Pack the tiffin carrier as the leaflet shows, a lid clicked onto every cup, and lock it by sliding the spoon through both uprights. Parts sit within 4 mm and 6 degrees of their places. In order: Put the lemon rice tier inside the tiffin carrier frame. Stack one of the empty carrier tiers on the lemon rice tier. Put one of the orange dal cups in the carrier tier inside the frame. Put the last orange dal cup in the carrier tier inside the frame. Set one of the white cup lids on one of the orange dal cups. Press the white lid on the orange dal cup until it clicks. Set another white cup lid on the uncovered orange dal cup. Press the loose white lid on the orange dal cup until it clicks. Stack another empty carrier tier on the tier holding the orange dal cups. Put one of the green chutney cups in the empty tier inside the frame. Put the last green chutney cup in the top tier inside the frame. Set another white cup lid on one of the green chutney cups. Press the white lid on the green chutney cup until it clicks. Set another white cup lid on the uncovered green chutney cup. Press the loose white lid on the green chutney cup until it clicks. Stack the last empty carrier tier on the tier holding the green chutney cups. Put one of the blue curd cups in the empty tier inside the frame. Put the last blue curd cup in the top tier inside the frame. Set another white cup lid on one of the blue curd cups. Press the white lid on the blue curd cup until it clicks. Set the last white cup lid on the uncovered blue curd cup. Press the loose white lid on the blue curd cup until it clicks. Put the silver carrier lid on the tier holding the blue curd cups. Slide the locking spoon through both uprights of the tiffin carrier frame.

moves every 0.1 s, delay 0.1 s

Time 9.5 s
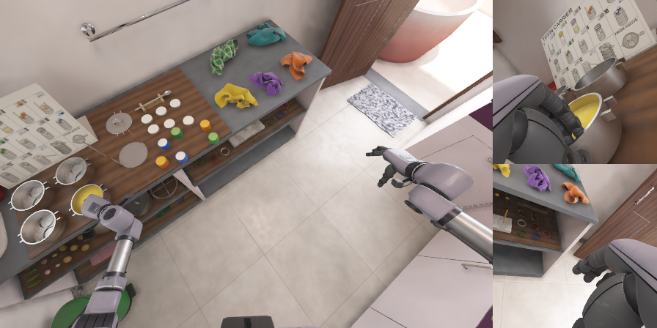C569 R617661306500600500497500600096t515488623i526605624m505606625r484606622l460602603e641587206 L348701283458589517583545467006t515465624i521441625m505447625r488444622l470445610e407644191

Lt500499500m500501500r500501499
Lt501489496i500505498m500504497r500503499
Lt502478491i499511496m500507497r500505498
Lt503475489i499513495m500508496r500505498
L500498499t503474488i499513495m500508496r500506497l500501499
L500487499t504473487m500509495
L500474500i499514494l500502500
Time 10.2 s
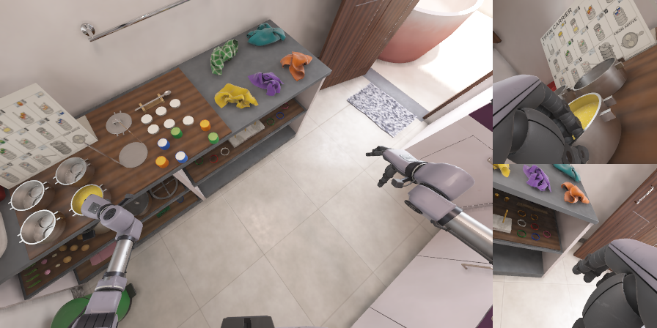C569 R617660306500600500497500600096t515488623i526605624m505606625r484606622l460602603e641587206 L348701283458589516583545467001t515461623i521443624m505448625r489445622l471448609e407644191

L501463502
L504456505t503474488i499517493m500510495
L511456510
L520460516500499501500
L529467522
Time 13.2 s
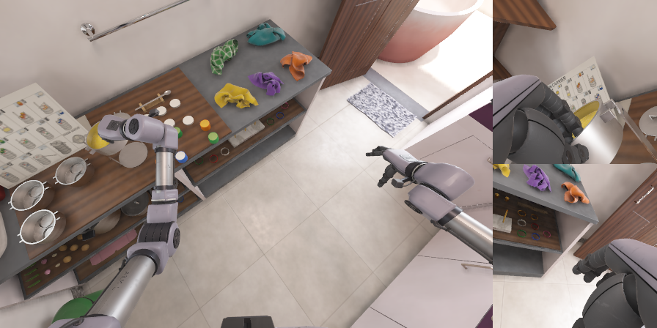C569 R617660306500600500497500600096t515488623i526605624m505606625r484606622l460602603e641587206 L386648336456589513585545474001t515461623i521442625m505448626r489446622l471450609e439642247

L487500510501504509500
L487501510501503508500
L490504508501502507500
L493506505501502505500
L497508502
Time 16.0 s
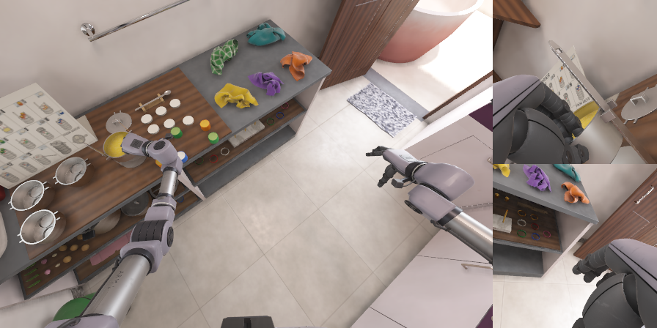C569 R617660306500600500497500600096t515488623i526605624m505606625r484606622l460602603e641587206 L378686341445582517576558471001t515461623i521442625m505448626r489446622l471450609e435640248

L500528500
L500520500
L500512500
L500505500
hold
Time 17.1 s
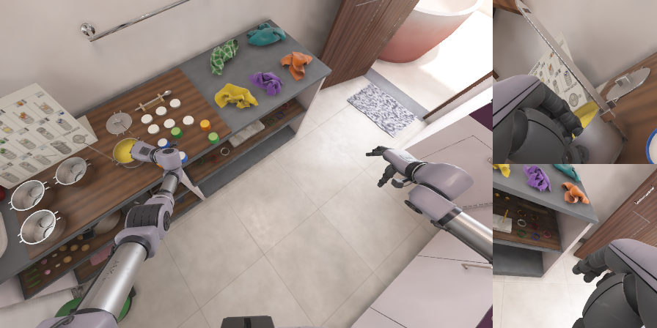C569 R617661306500600500497500600096t515488623i526605624m505606625r484606622l460602603e641587206 L378700341445582517577557471004t516462623i522440625m505446626r488444622l471450609e434633258

Lt500501500i500500499m500500499
Lt500503500i500498500m500497500r500497500l499496500
Lt499508500i501494500m500492500r499492499l498492500
Lt499513500i501489500m500487499l498488500
Lt500513501i501488500m500486500r499492499l497486500
Lt500507501i501493500r499492500
Li500499500m500496500l498492500
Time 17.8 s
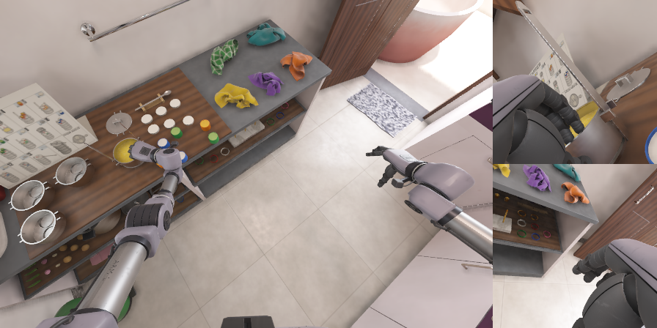C569 R617661306500600500497500600096t515488623i526605624m505606625r484606622l460602603e641587206 L378700341445582517576558471028t515474624i523429625m505434625r488435621l469437609e434633258

Li500503500
hold
hold
hold
L500498500
L500486500
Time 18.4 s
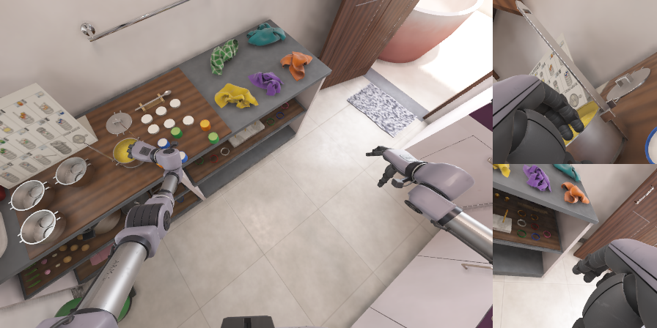C569 R617661306500600500497500600096t515488623i526605624m505606625r484606622l460602603e641587206 L378700341445582517576558471032t515477625i523430625m505430625r487429621l467429609e434633258

L503475498
L517475492
L530480484
L532486474500500500500
L523491465500500499500
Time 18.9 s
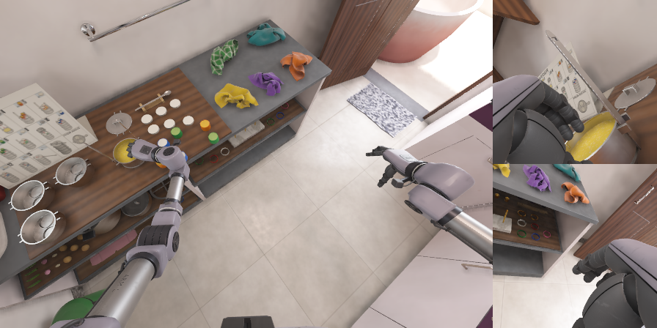C569 R617660306500600500497500600096t515488623i526605624m505606625r484606622l460602603e641587206 L387689337445582517576557471032t515477625i523430625m505430625r487429621l467429609e439643244

L497496461499501498500
L471500462499501497500
L459501465499500497500
L457501465499500497500
L459502465499501496500
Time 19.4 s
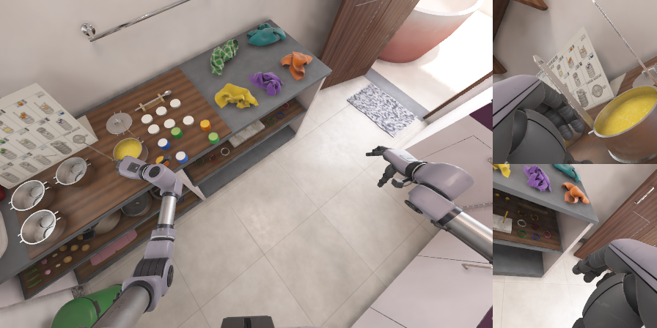C569 R617661306500600500497500600096t515488623i526605624m505606625r484606622l460602603e641587206 L378688316450585517579553469032t515477625i523430625m505430625r487429621l467429609e435651222

L459502465499501496500
L458501465498500497500
L458501465499500497500
L459502465499500497500
L459502465499500497500
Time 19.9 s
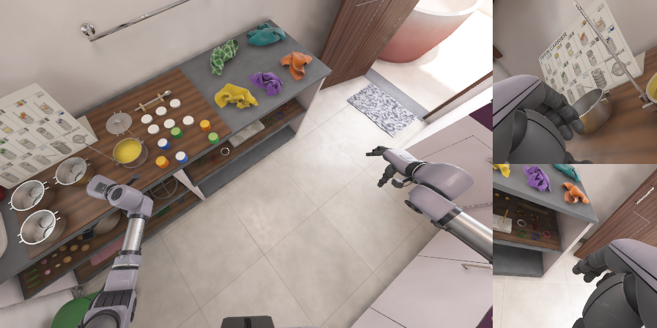C569 R617661306500600500497500600096t515488623i526605624m505606625r484606622l460602603e641587206 L355689297456589516582546467032t515477625i523430625m505430625r487429621l467429609e414648203

L459501466499501497500
L458501465499501497500
L457501464499500496500
L459502465498500496500
L459502466499501497500
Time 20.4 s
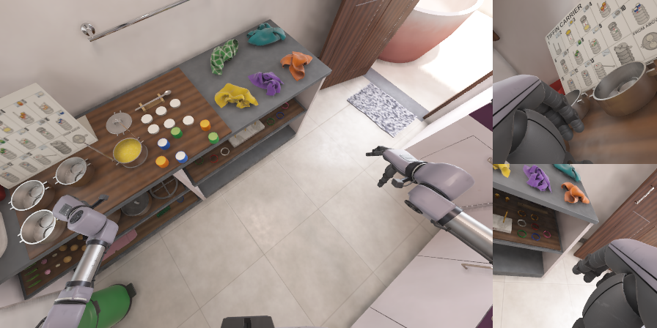C569 R617661306500600500497500600096t515488623i526605624m505606625r484606622l460602603e641587206 L332690278463592515585540465032t515477625i523430625m505430625r487429621l467429609e392634187

L459501466499501497500
L458501465499500497500
L460501467499500497500
L469501473499500497500
L478501480499500498500
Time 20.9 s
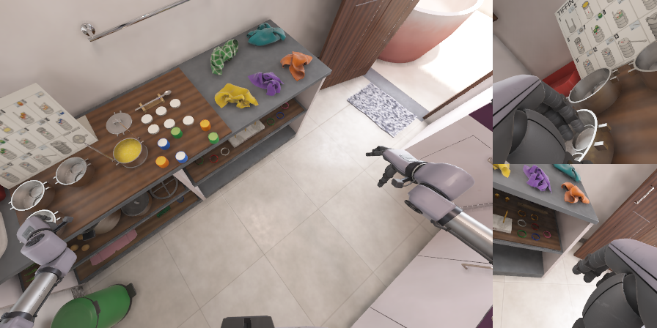C569 R617661306500600500497500600096t515488623i526605624m505606625r484606622l460602603e641587206 L311691259469594513587534463032t515477625i523430625m505430625r487429621l467429609e376614180

L488501489
hold
hold
hold
hold
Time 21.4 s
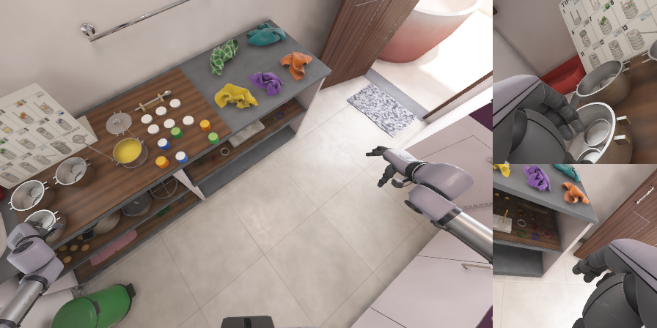C569 R617661306500600500497500600096t515488623i526605624m505606625r484606622l460602603e641587206 L306691255470595513587533463032t515477625i523430625m505430625r487429621l467429609e373610179

hold
hold
L500501500
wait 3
L500509500
L501518500
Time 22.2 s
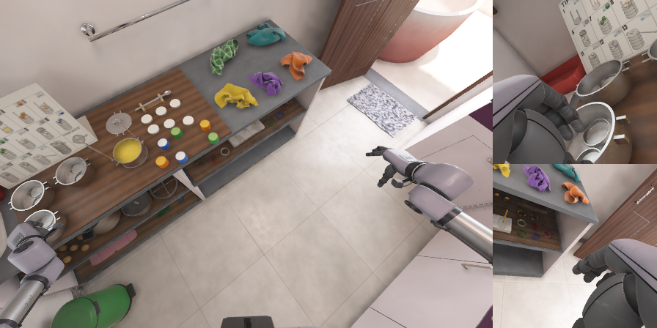C569 R617661306500600500497500600096t515488623i526605624m505606625r484606622l460602603e641587206 L306692255470595513587533463032t515477625i523430625m505430625r487429621l467429609e374610179

L502521500
L501520500500501500500
L500518500
L501515500
L501509500
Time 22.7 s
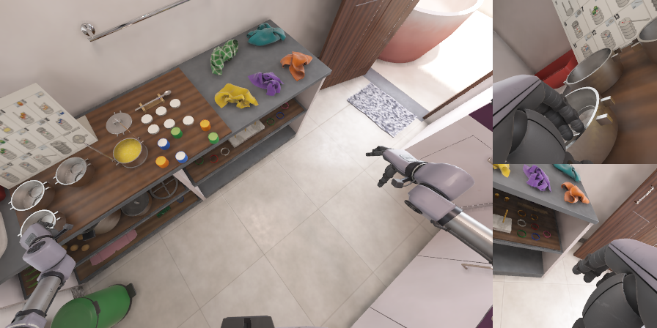C569 R617661306500600500497500600096t515488623i526605624m505606625r484606622l460602603e641587206 L307702255470595513587532462032t515477625i523430625m505430625r487429621l467429609e381622183

hold
hold
hold
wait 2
L499499500
hold
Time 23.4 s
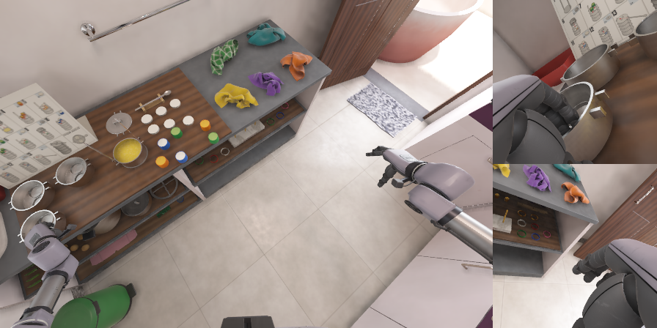C569 R617661306500600500497500600096t515488623i526605624m505606625r484606622l460602603e641587206 L307704255470595513587532462032t515477625i523430625m505430625r487429621l467429609e382624184

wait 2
Lt500495500i500503500m500503500r500503500l501503500
Lt500494500i500505500m500505500r500505500l501505500
Lt500494500
Lt500495500i500505500m500505500r500505500l500500499
Lt500495500i500505500m500505500r500504500l500499500
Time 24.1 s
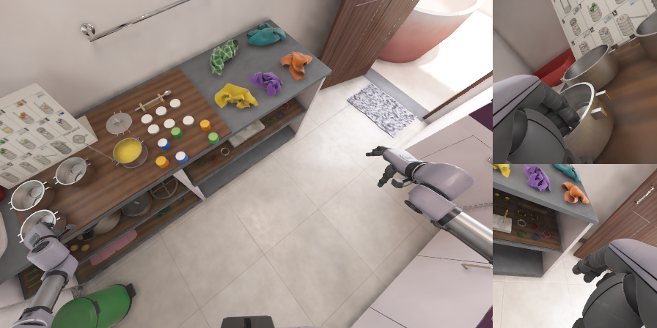C569 R617661306500600500497500600096t515488623i526605624m505606625r484606622l460602603e641587206 L307704255470595513587532462023t515471625i522434625m505434625r487433621l468432610e382624184

Lt500495500i500505500m500505500r500504500
Lt500495500i500505500m500505500r500505500
Lt500495500i500505500m500505500r500505500
Lt500495500i500505500m500505500r500505500
Lt500495500i499505500m500505500r500505500
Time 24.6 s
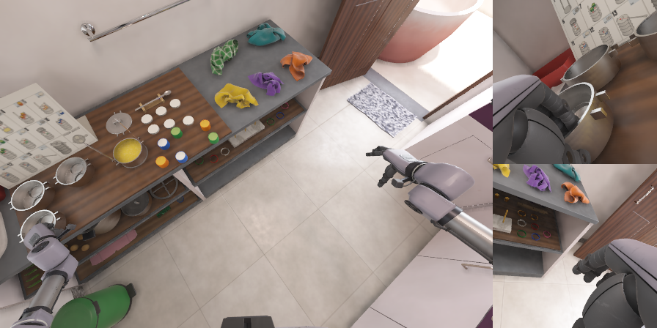C569 R617661306500600500497500600096t515488623i526605624m505606625r484606622l460602603e641587206 L307704255470595513587532462009t515464625i521441625m505441625r488440621l467431610e382624184

Lt500495500i500501500m500505500r500505500
Lt500500499m500505500r500505500
Lt501488496i499508497m500502499r501506500l500501500
Lt503476490i499514495m500504497r500503499l500502500
Lt504467484i499518492m500506495r500505498
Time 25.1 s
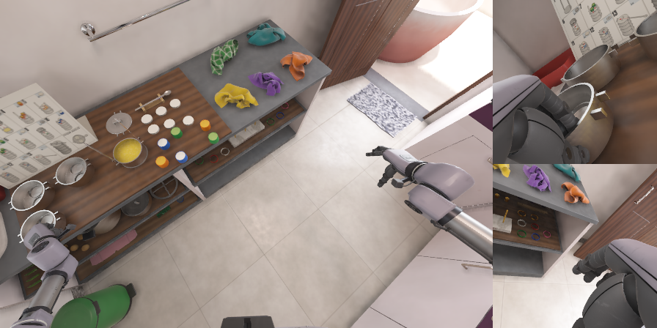C569 R617661306500600500497500600096t515488623i526605624m505606625r484606622l460602603e641587206 L307704255470595513587532462001t515461625i521444626m505447625r489446623l467431610e382624184

Lm500506496r500506497l500502500
L499492500t504470485i499518492l500502500
L499479500l500503500
L499467501
L502459502
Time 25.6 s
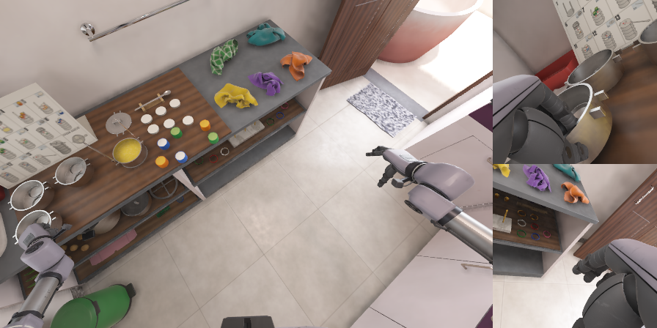C569 R617660306500600500497500600096t515488623i526605624m505606625r484606622l460602603e641587206 L307698255470595513587532462000t515459624i521444626m505447624r489446622l468433610e380620182

L509459508l500503499
L518463515500499500500
L529471522500498500500
L537479527500497500500i498519492m500506497l499500500
L540484529500497500500
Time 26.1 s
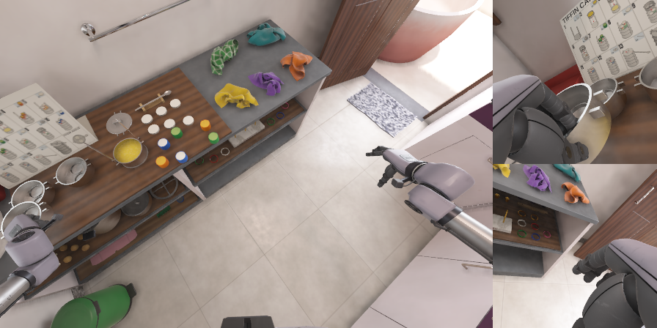C569 R617661306500600500497500600096t515488623i526605624m505606625r484606622l460602603e641587206 L317679263470595512588532464000t515459624i521444626m505447624r489447622l468435609e365593183

L541486529500497500500
L540486530
L540486531500498501500
L540486531500497501500
L541486531
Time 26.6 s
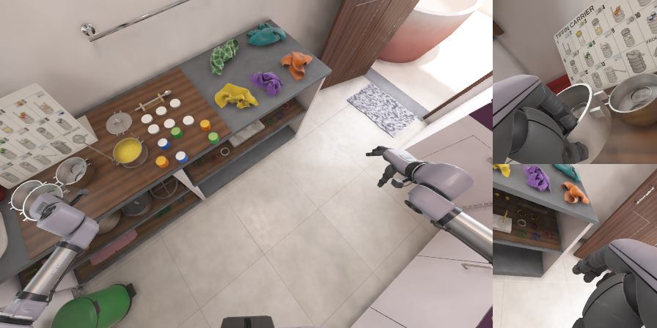C569 R617661306500600500497500600096t515488623i526605624m505606625r484606622l460602603e641587206 L339672279470595511589532469000t515459624i521443626m505447624r489447622l468434609e375615184

L540486530500498500500
L539486529500497500500
L541486530m500505498r500506497l499500500
L541486531500498501500l499500500
L540486530500497501500l499500500
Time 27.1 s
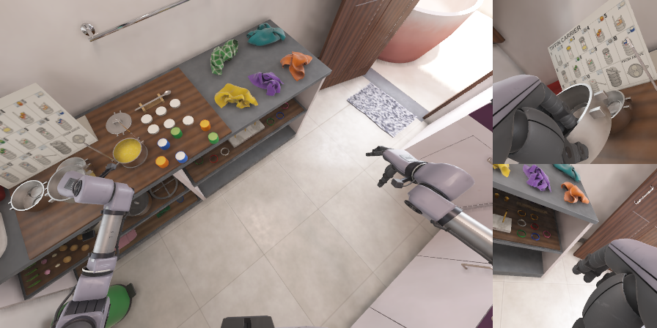C569 R617660306500600500497500600096t515488623i526605624m505606625r484606622l460602603e641587206 L361664295470595509591532473000t515459624i521444626m505447625r489447622l468434609e401642201

L540486530500497501500l499500500
L540486530500498500500m500505497l499500500
L539487529500498500500l499500500
L539487529500497501500t503471486l498500500
L539487530l498500500
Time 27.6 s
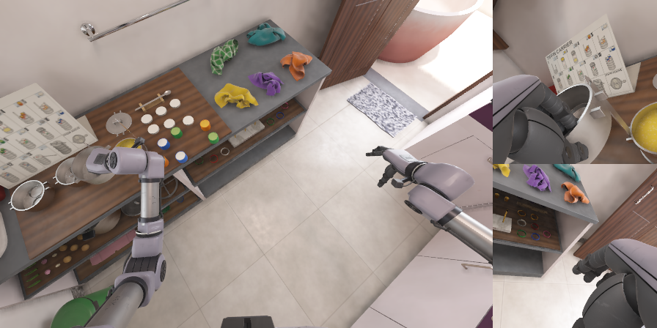C569 R617661306500600500497500600096t515488623i526605624m505606625r484606622l460602603e641587206 L383656311469595507592532478000t515459624i521444626m505447625r489447622l468434609e430650225

L534487532500498500500l498500500
L525487536500497500500l498501500
L506490536500497500500
L485495534501497500500
L474499527
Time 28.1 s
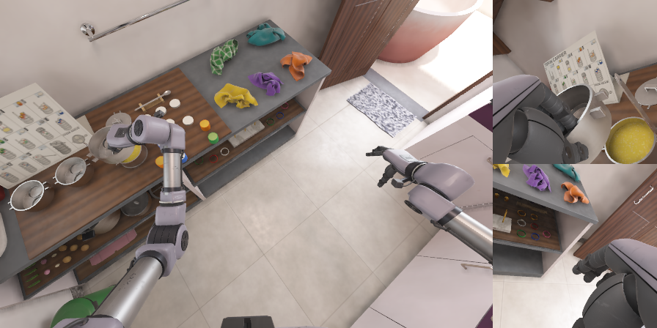C569 R617660306500600500497500600096t515488623i526605624m505606625r484606622l460602603e641587206 L395651330469595505593532482000t515459624i521444626m505447624r489447622l468434609e445643246

L475500520500499500500
L483500513500499500500
L492499505
hold
hold
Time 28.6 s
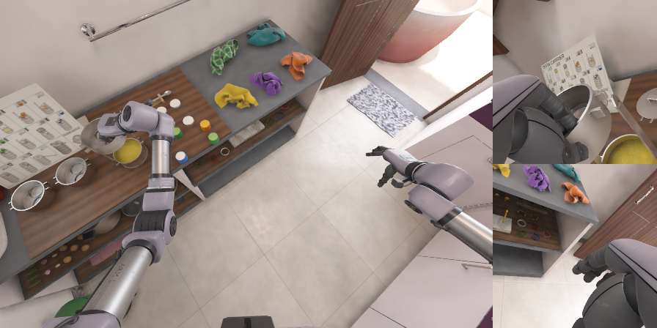C569 R617661306500600500497500600096t515488623i526605624m505606625r484606622l460602603e641587206 L386651337469595505594532484000t515459624i521444626m505447624r489447622l468434609e438636254

hold
L495500506500501501500
L490500510
L487500512500501501500m500504498l500501500
L487501511500501502500
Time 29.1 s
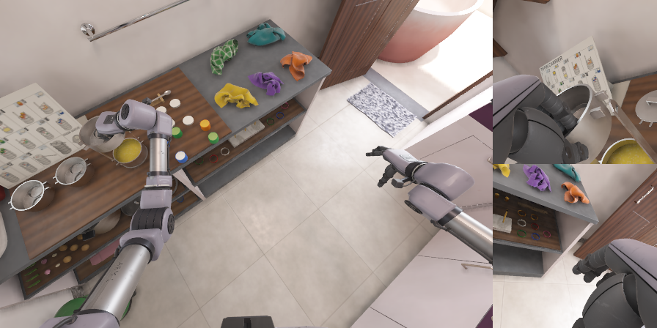C569 R617660306500600500497500600096t515488623i526605624m505606625r484606622l460602603e641587206 L383651340468595505593532483000t515459624i521444626m505447624r489447622l468434609e437635256

L488503509
L491505507500501501500
L495508505
L499509502501501500500
L500506500
